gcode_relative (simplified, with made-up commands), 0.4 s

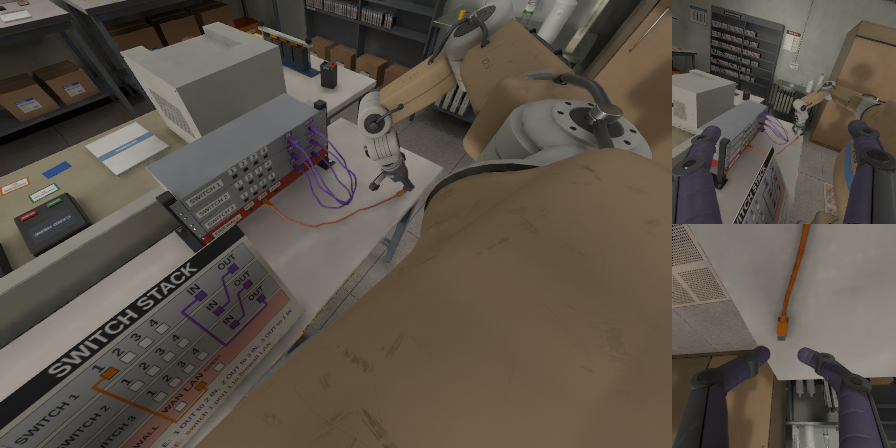R 246 -593 861, -12 -49 -86, 98 -22 -1, 27, tips 0 -22 146, 0 22 147. L 318 179 1325, 20 -98 -7, -93 -21 30, 126, tips 0 75 146, 0 -74 147. Base. Head -50 56. Camera 62 -55 1414, 36 -43 -83, -77 -64 0

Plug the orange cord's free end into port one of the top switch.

T1 G91 G1 X-0.2 Y-1.0 Z-2.4 A0.1 B0.0 C-0.5 S27.2
T2 G91 G1 X0.0 Y0.4 Z0.0
